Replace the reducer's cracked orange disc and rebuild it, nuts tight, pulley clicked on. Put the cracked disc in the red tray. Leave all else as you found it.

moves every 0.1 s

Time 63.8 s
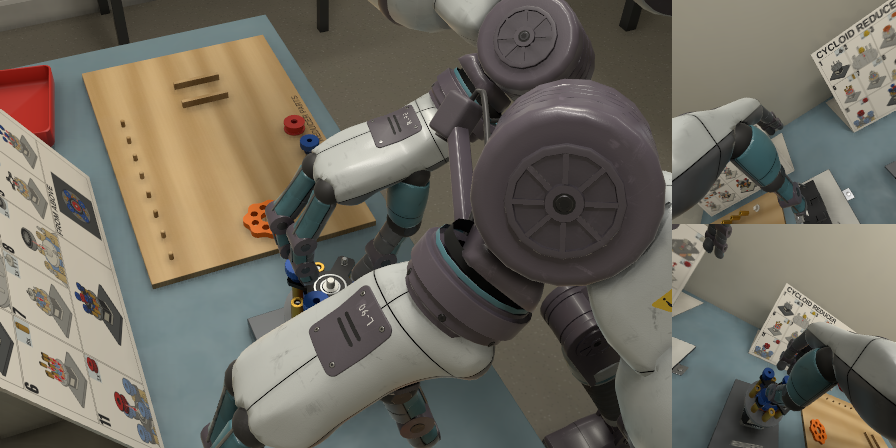C546 R499646379474596493406473479035t532528654i534583655m508583654e483577486 L498624314500600500593500538119t522514652i530370654m506370654e609624274

R488511480t497487502e499505483
R498513477t496495501e500504473
R509514481t499501501
R517513487t505503501
R520511498t512502501
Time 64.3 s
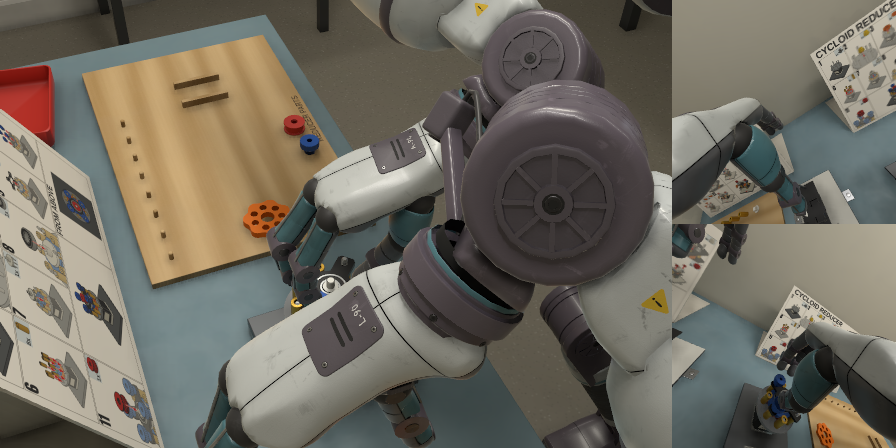C546 R502647373475597495406474478030t509533652i534583655m508583654e484577478 L497624315501600499593500538119t522514652i530370654m506370654e609624274

R519509508t517498502
R511507516t519492503e500500505
R502505519t518485504
R492504515t513480504
R484505509t507478503
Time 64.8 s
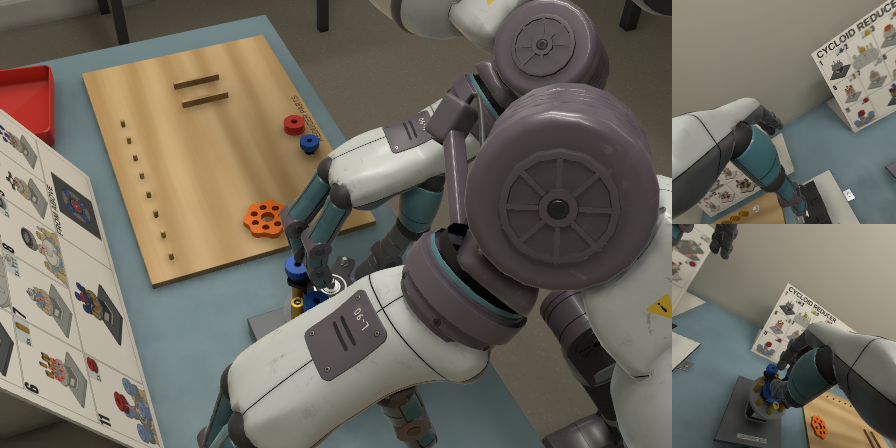C546 R502647380473596493406472479024t532539652i534583655m508583654e483577483 L497624314500600500593500538119t522514652i530370654m506370654e609624274

R480506498t501479503
R481508488t499482502e499504496
R489510480t497489502e500501483
R498512477t496496501e501501473
R509513481t499502500
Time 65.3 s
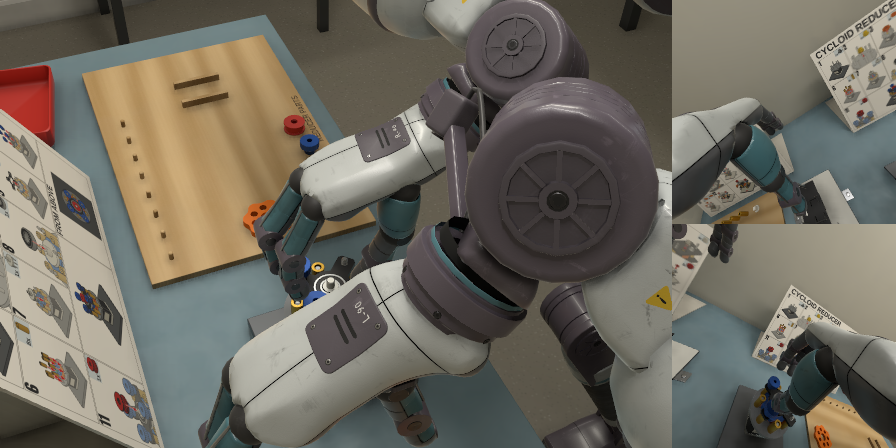C546 R498646374475597494406475478042t515521654i534583655m508583654e484577483 L497624315501600499593500538119t522514652i530370654m506370654e609625274

R516513486t505504500
R513511490t512504501
R508509490t518500502
Rt521497503
Rt524497503
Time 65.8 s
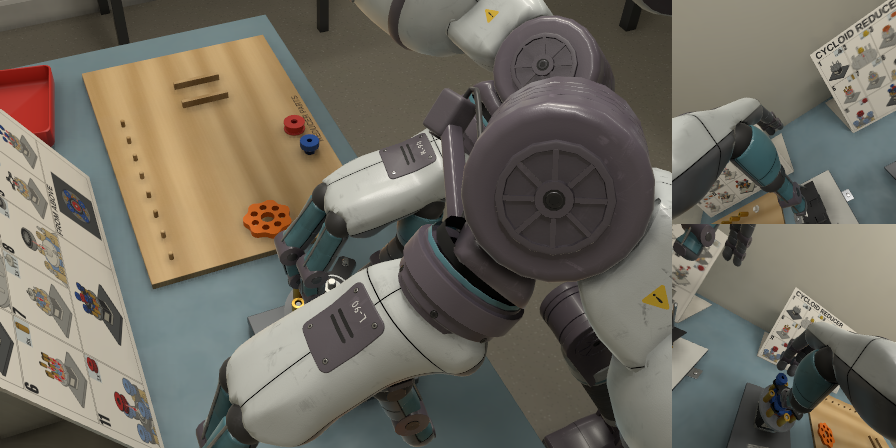C546 R502647372474596495406473478029t508534651i534583655m508583654e484577476 L497624315501600499593500538119t522514652i530370654m506370654e609624274

Rt526496503
Rt529496502
Rt530496502
Rt531496501
Rt531496501
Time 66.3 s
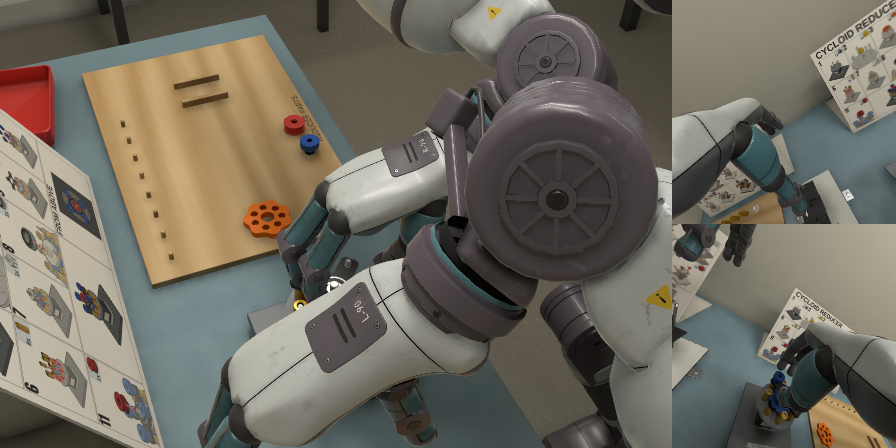C546 R503646372474596495406474478029t515534652i534583655m508583654e484576476 L497624315501600499593500538119t522514652i530370654m506370654e609624274

Rt531496501
Rt531496500
R499511493t530496500
hold
hold
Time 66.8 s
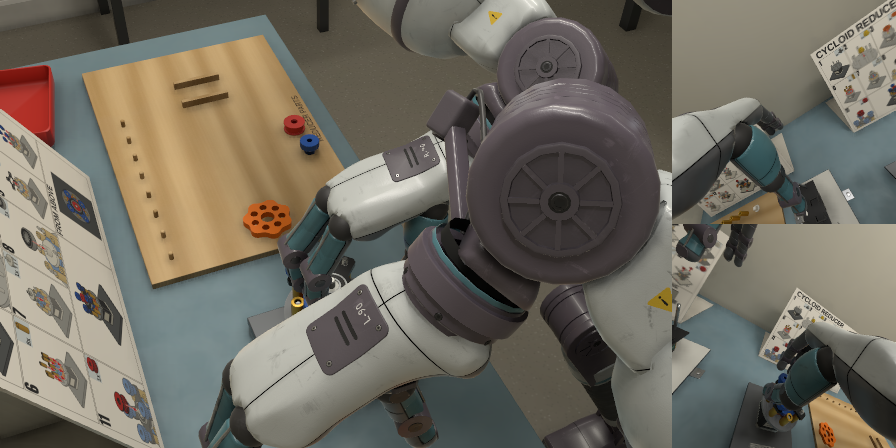C546 R503647371474597495406474478032t540531653i534583655m508583654e484577475 L497624315501600499593500538119t522514652i530370654m506370654e609624274

Rt497500501
Rt483502501
Rt481502501
R500501502t485502500
R499503502t491501500
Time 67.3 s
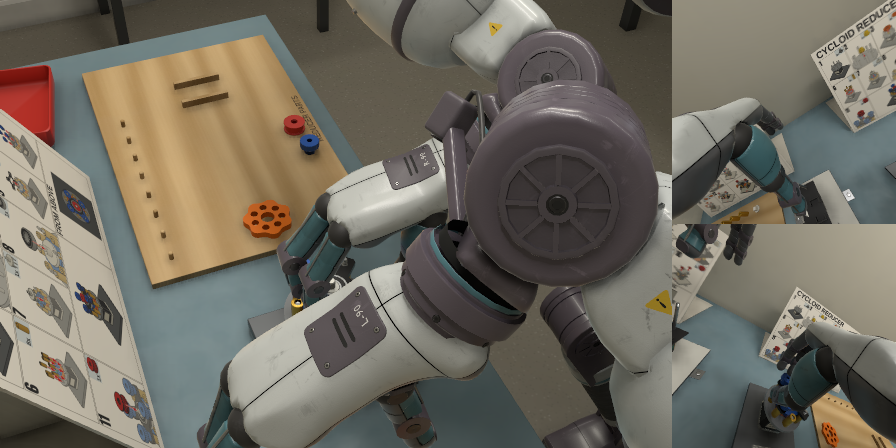C546 R503649370473596494406473479031t524532654i534583655m508583654e484578474 L497624314501600500593500538119t522514652i530370654m506370654e609624274

R504503507
R511501514
R510500520e500497511
R502500523t495497500e500495519
R488500520t494499499
